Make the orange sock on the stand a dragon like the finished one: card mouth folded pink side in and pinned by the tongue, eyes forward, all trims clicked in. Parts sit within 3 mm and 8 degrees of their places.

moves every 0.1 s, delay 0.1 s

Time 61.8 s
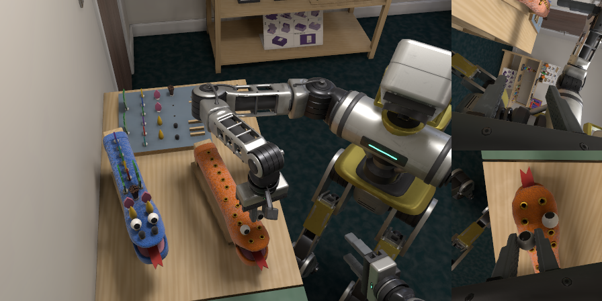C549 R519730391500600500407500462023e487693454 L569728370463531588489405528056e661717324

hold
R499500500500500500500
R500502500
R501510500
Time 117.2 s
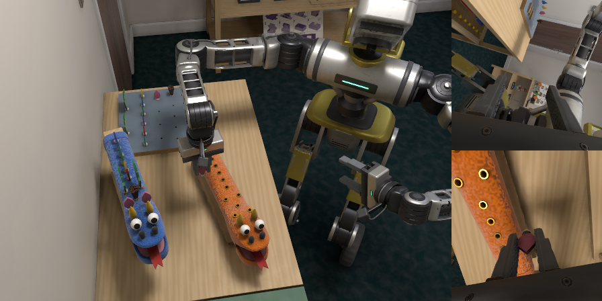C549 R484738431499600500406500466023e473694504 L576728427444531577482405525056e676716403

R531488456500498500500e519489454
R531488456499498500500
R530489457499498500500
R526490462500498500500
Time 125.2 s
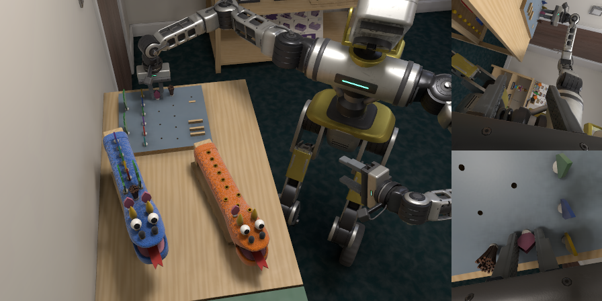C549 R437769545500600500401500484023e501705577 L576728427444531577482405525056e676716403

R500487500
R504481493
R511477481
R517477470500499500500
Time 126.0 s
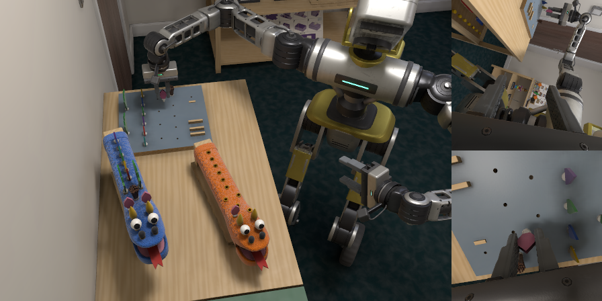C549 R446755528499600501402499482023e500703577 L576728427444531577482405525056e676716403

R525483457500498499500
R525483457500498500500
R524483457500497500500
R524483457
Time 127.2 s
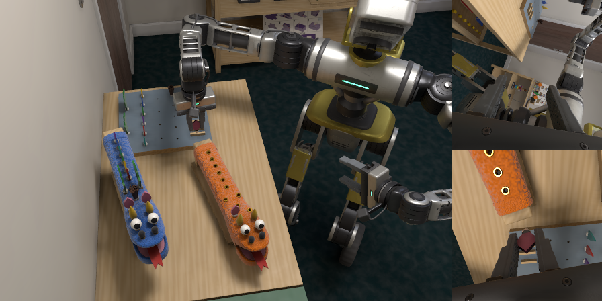C549 R478734470500600501404500472023e475697539 L576728427444531577482405525056e676716403

R525497454499497500500
R526498454499498500500
R526498454499498500500
R526498454500498500500
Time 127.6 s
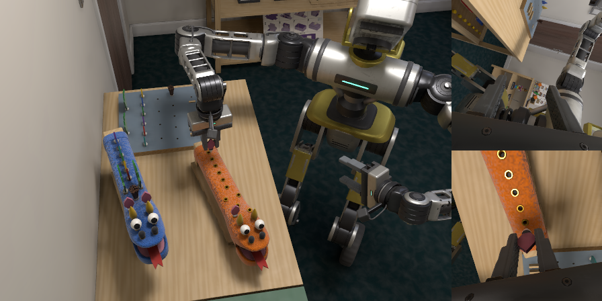C549 R489733449500600501405500468023e472692517 L576728427444531577482405525056e676716403

R526498454500498500500
R526498454499497500500
R526498454
R525498455499498500500
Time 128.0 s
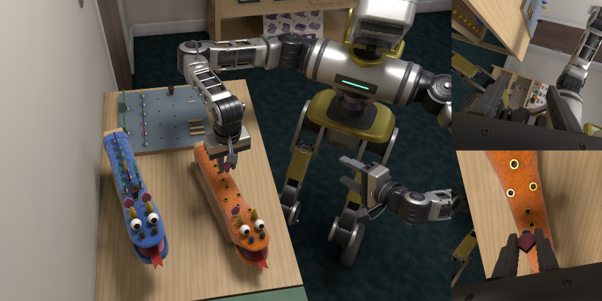C549 R501732429500600501406500465023e477690495 L576728427444531577482405525056e676716403

R525498456
R522498462500498500500
R517498470
R510499481
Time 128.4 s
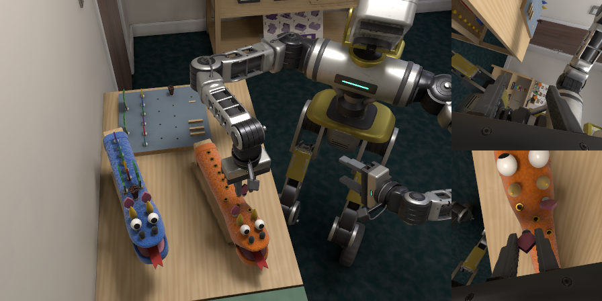C549 R511731410500600501407501462023e487689476 L576728427444531577482405525056e676716403

R504500492
hold
R500500500
hold
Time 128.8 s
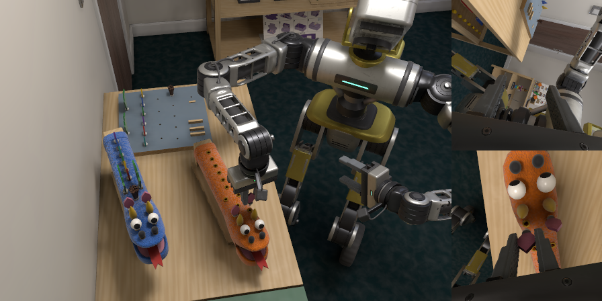C549 R514731404500600501408500462023e490688471 L576728427444531577483405525056e676716403

R500505500
R500514501499500500500
R500518501
R500516500
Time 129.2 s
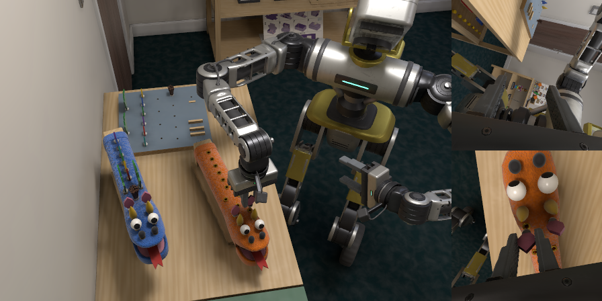C549 R514735405500600500408500462023e490690471 L576728427444531577482405525056e676716403

R500516500500499500500
R500518500e499504500
R499515500
R499515500
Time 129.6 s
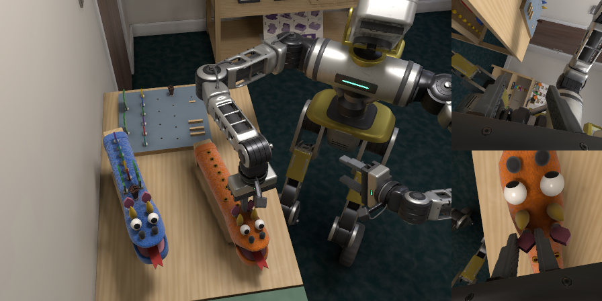C549 R514739404500600499408500461023e489692472 L576727428444531577483405525056e676716403

R499511500
R499503500
R499499501
R500498500
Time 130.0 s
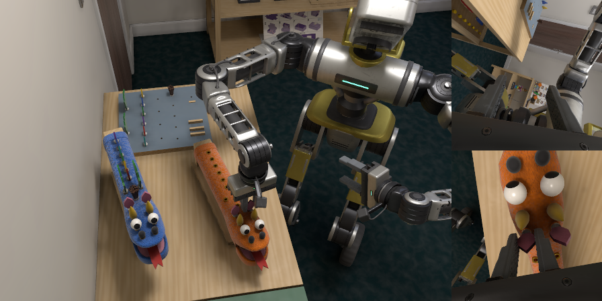C549 R514739404500600500408500461023e489691472 L576728427444531577482405525056e676716403

hold
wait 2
R500500500500500500510
R499501500500500500509
hold
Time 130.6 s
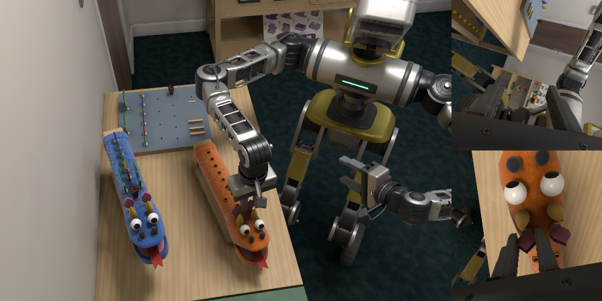C549 R514739404500600500408500461031e489691472 L576728427444531577483405525056e676716403

R500498500
R500486501
R500473501
R499461504
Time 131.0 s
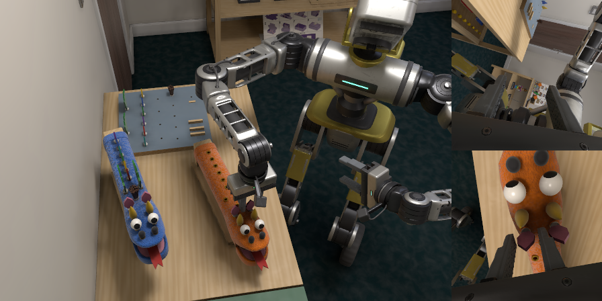C549 R514737405500600500408500461032e489690472 L576728427444531577482405525056e676716403

R496456510500501500500
R489469525
R481488540500501500500
R477503548500502500500
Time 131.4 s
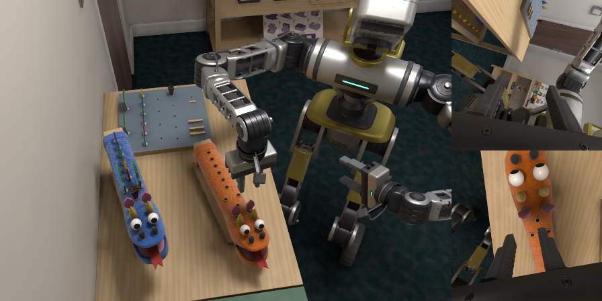C549 R512721410500600500408500462032e487683476 L576728427444530577483405525056e676716403

R477510549501502500500
R478514548501502500500
R478515548501502500500
R478515548501502500500
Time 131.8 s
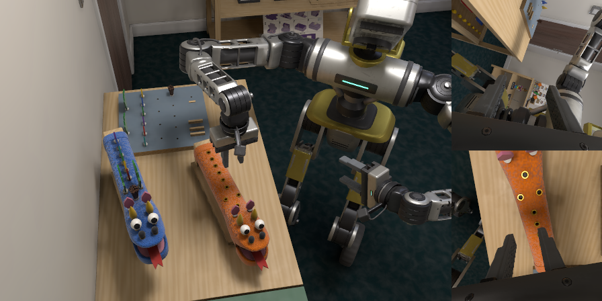C549 R502724431500600499406499465032e476687496 L576728427444530577483405525056e676716403

R478514548500502500500
R478514548500503500500
R478514548501503500500
R478514548501502500500
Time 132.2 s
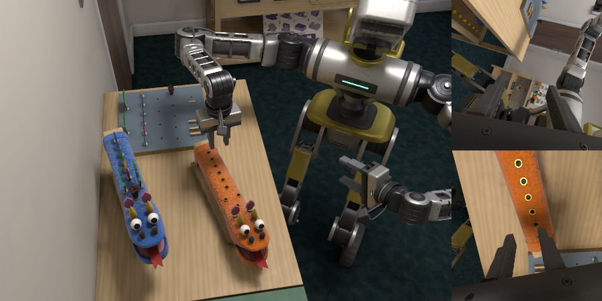C549 R492730453499600499405499468032e472693520 L576728427444530577483405525056e676716403

R478514548500502500500
R478513547500503499500
R478513547501503499500
R478514548501503500500
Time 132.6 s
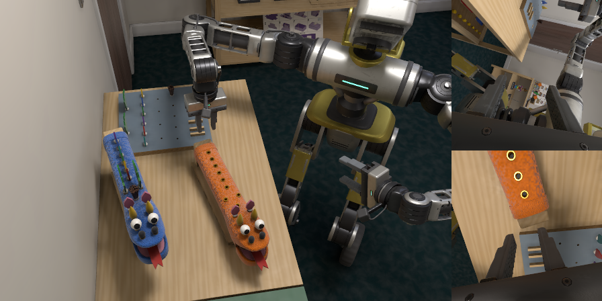C549 R483736474500600499404500472032e476697544 L576728427444530577483405525056e676716403

R478513548e525510546 Le500500500
R478513548500502500500
R478514547500503500500
R478514548501503500500
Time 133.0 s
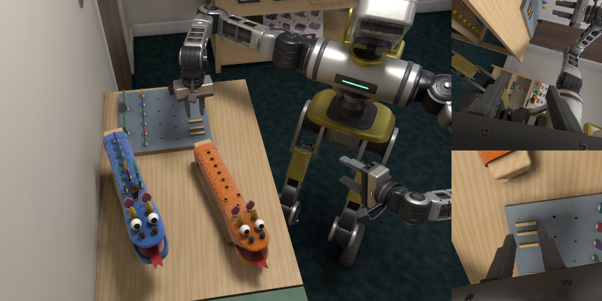C549 R474742495500600499403500475032e488701565 L576728427444530577483405525056e676716403

R477513548
R477513547500502500500e527506523
R478513547500503500500e525507519
R478514547500503501500e524504517
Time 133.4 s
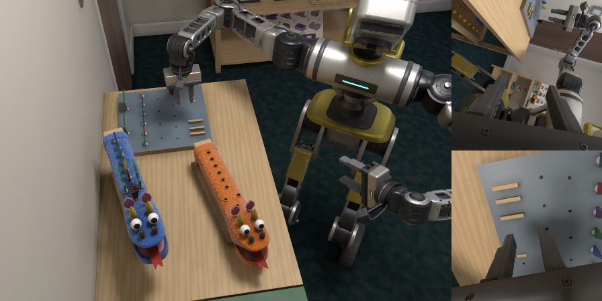C549 R464748517500600499402500479032e501703578 L576728427444530577483405525056e676716403

R478514548e520502513
R478513547500502500500e515502509
R479512544e512500507
R483510536e509500505
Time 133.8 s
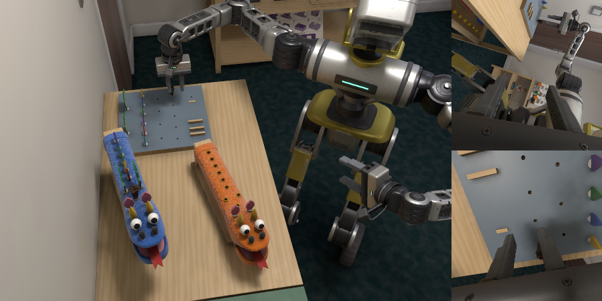C549 R455754538500600499402500482032e510705584 L576728427444530577482405525056e676716403

R488508527501501501500e504501502
R493504514
hold
hold
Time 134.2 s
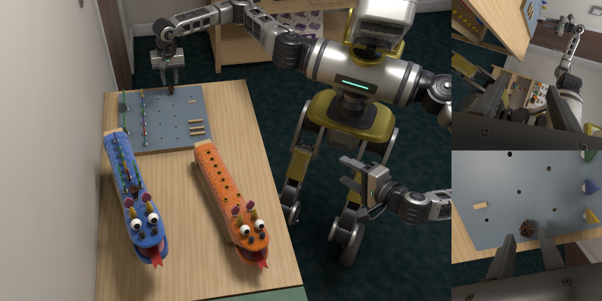C549 R449757550500600499401500484032e513705585 L576728427444531577483405525056e676716403

hold
hold
R501514500500500499503
R501528500
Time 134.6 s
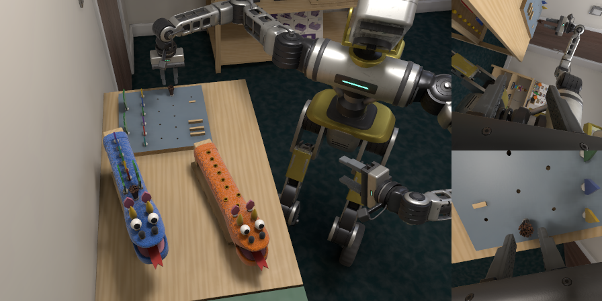C549 R449758550500600500401500484032e513705585 L576728427444531577482405525056e676716403

R500531500500501500500e500508499
R500526499
R501515499
hold
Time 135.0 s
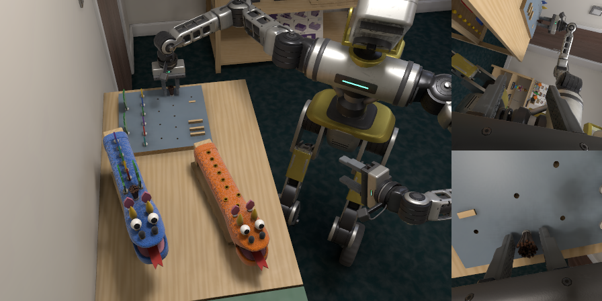C549 R450770550500600500401500484035e512707585 L576728427444531577483405525056e676716403

hold
hold
R500500501500500500466
hold
hold
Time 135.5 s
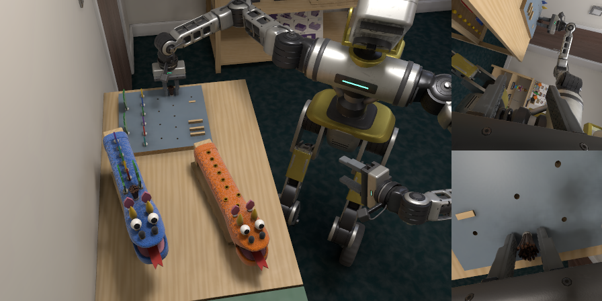C549 R450771550500600500401500484024e513707585 L576728427444531577482405525056e676716403

hold
R499495500
R499487500
R503481492
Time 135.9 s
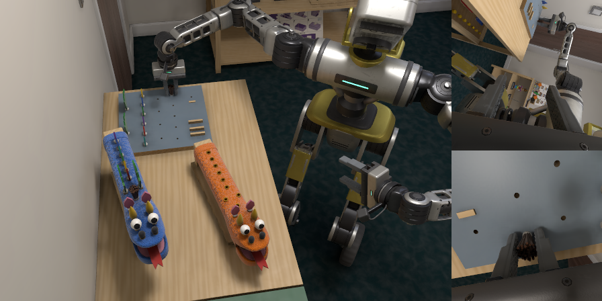C549 R450769550500600500401500485023e513707585 L576728427444531577482405525056e676716403

R509477479500499500500e496497498
R514476467501498500500e494499497
R517479459500498500500
R519481454500498500500
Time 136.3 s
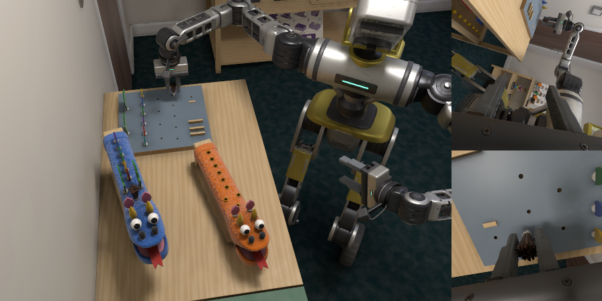C549 R454759539500600500402500483023e511706584 L576728427444531577482405525056e676716403

R520482453500498499500
R520483453500498499500e477499484
R520483454500497500500e476500482
R520482454499497500500e474496478
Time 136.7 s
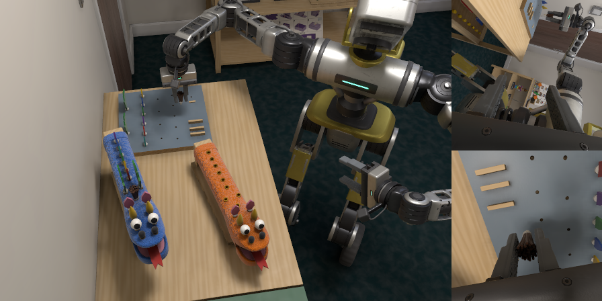C549 R462751519500600501402500480023e503704579 L576728427444531577482405525056e676716403

R520482453499498500500e472494474
R520482453500498499500e470494469
R520482454500497499500e471494466
R519483453500497500500e472493462
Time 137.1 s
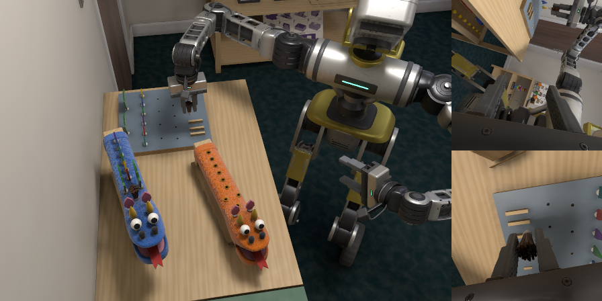C549 R471743498500600500403501476023e490702568 L576727427444531577483405525056e676716403

R519485453500497500500
R520488452500497500500
R521491451499498500500
R521494451499498500500
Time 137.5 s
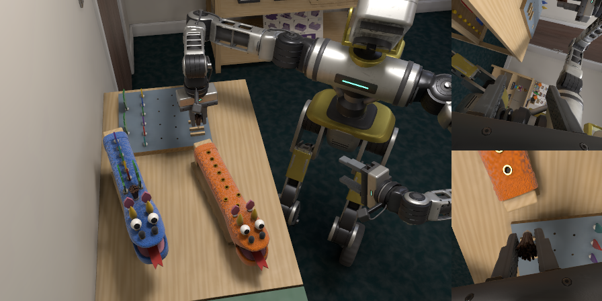C549 R479737477500600501404500471023e478698549 L576728427444531577482405525056e676716403

R520497451499497500500
R521498451499497500500
R521498451500497500500
R521498451500497500500
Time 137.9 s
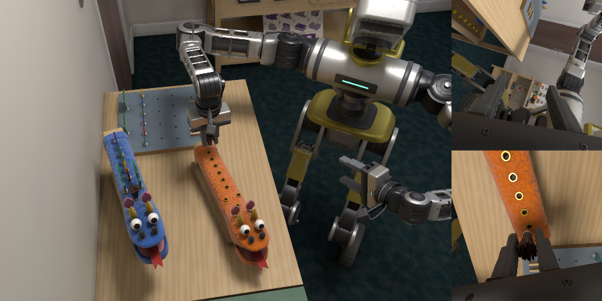C549 R488735455500600500405500468023e472694527 L576728427444531577482405525056e676716403

R521499450499498500500e505492448
R521499450499498500500e509491450
R520498451499498500500
R520498451499498500500
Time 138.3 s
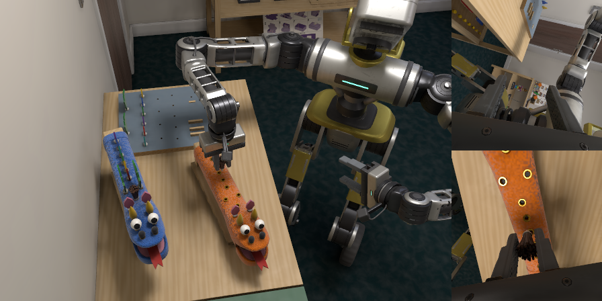C549 R497735433500600500407501464023e474691503 L576728427444531577482405525056e676716403

R520499452500498500500
R518499458500498500500
R514499467499498500500
R508500479
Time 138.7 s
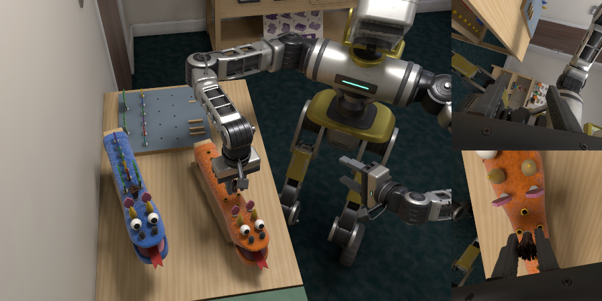C549 R505734413501600501408501462023e482689482 L576728427444531577482405525056e676716403

R503500491
hold
hold
R499508500
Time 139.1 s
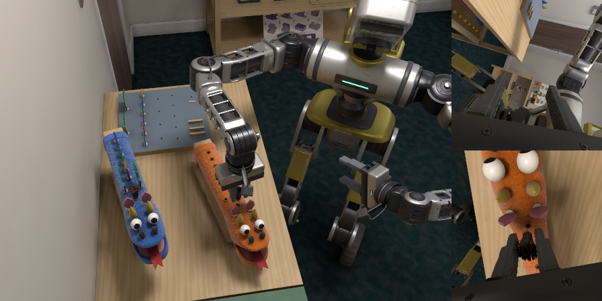C549 R507734409501600500408500461023e485689478 L576728427444531577483405525056e676716403

R499517500500501501500
R499518501
R499515500
R499516500
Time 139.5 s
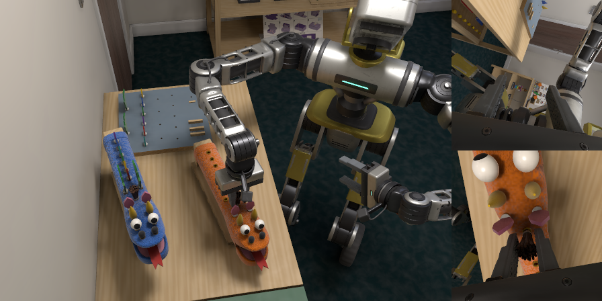C549 R506740409500600500408500462023e485692478 L576728427444531577482405525056e676716403

R499519500
R499515500
R499514500
R499507501
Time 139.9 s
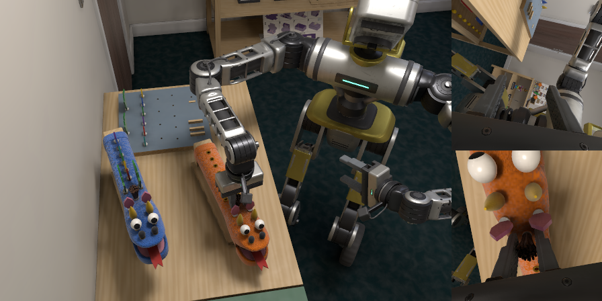C549 R506742409500600499408499462023e484693478 L576727428444531577483405525056e676716403

R499500501
R499498501
hold
hold
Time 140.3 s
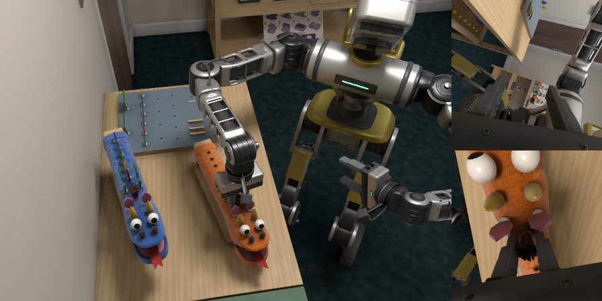C549 R506742409500600500408500462023e484693478 L576728427444530577482405525056e676716403

hold
R500499500500500500510
R500501500
R500500500
R500497500
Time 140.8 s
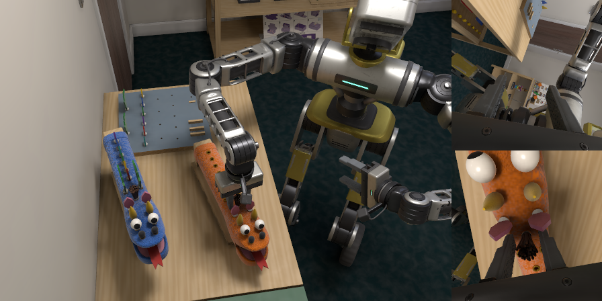C549 R506742409500600500408500462033e484693478 L576727427444531577483405525056e676716403

R500486500
R500474501
R498462503
R494457507
